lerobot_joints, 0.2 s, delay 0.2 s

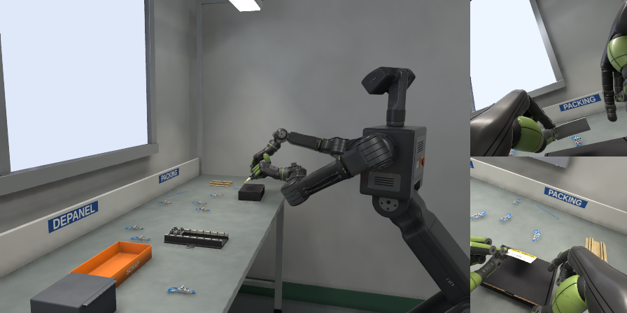R joints 77 22 -59 53 82 -68 9, 659 -106 106, -21 33 -92, 92 38 -7, 41, tips 15 9 125, 15 85 126, 6 44 75, -10 40 66, -21 39 60. L joints 57 3 -76 79 -36 -92 104, 639 2 107, 82 13 -55, -45 -44 -78, 0, tips 16 -40 124, 17 -50 125, 6 -45 62, -10 -43 56, -22 -42 51. Torso joints 383. Base. Camera -273 1454 444, 57 -81 -14, -82 -57 1
{"right_j1.pos": 77.0, "right_j2.pos": 22.4, "right_j3.pos": -58.8, "right_j4.pos": 53.2, "right_j5.pos": 81.8, "right_j6.pos": -68.0, "right_j7.pos": 9.0, "right_grip.pos": 43, "right_thumb_x.pos": 15.3, "right_thumb_y.pos": 8.6, "right_thumb_z.pos": 124.6, "right_index_x.pos": 15.3, "right_index_y.pos": 85.2, "right_index_z.pos": 125.6, "right_middle_x.pos": 6.4, "right_middle_y.pos": 43.8, "right_middle_z.pos": 74.5, "right_ring_x.pos": -9.8, "right_ring_y.pos": 40.2, "right_ring_z.pos": 65.7, "right_little_x.pos": -21.3, "right_little_y.pos": 39.2, "right_little_z.pos": 59.6, "left_j1.pos": 57.3, "left_j2.pos": 2.8, "left_j3.pos": -76.2, "left_j4.pos": 78.6, "left_j5.pos": -36.3, "left_j6.pos": -92.2, "left_j7.pos": 104.1, "left_grip.pos": 0, "left_thumb_x.pos": 15.7, "left_thumb_y.pos": -39.9, "left_thumb_z.pos": 124.4, "left_index_x.pos": 16.8, "left_index_y.pos": -50.2, "left_index_z.pos": 125.1, "left_middle_x.pos": 6.3, "left_middle_y.pos": -45.0, "left_middle_z.pos": 62.5, "left_ring_x.pos": -10.4, "left_ring_y.pos": -43.3, "left_ring_z.pos": 55.7, "left_little_x.pos": -22.0, "left_little_y.pos": -42.1, "left_little_z.pos": 51.1, "t1.pos": 383.1, "forward.pos": 0.0, "left.pos": 0.0, "turn_left.pos": 0.0}

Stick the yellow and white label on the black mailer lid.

{"right_j1.pos": 77.5, "right_j2.pos": 21.4, "right_j3.pos": -58.7, "right_j4.pos": 51.3, "right_j5.pos": 81.7, "right_j6.pos": -67.9, "right_j7.pos": 8.1, "right_grip.pos": 43, "right_thumb_x.pos": 15.4, "right_thumb_y.pos": 8.3, "right_thumb_z.pos": 124.8, "right_index_x.pos": 15.3, "right_index_y.pos": 85.4, "right_index_z.pos": 125.6, "right_middle_x.pos": 6.4, "right_middle_y.pos": 43.8, "right_middle_z.pos": 74.6, "right_ring_x.pos": -9.8, "right_ring_y.pos": 40.3, "right_ring_z.pos": 65.7, "right_little_x.pos": -21.0, "right_little_y.pos": 39.1, "right_little_z.pos": 58.9, "left_j1.pos": 57.5, "left_j2.pos": -0.1, "left_j3.pos": -76.0, "left_j4.pos": 74.5, "left_j5.pos": -36.8, "left_j6.pos": -91.3, "left_j7.pos": 105.2, "left_grip.pos": 0, "left_thumb_x.pos": 19.4, "left_thumb_y.pos": -53.8, "left_thumb_z.pos": 119.5, "left_index_x.pos": 17.2, "left_index_y.pos": -45.9, "left_index_z.pos": 123.1, "left_middle_x.pos": 6.3, "left_middle_y.pos": -45.0, "left_middle_z.pos": 62.4, "left_ring_x.pos": -10.1, "left_ring_y.pos": -42.7, "left_ring_z.pos": 55.8, "left_little_x.pos": -21.4, "left_little_y.pos": -41.3, "left_little_z.pos": 51.2, "t1.pos": 383.1, "forward.pos": -0.1, "left.pos": 0.1, "turn_left.pos": 0.0}
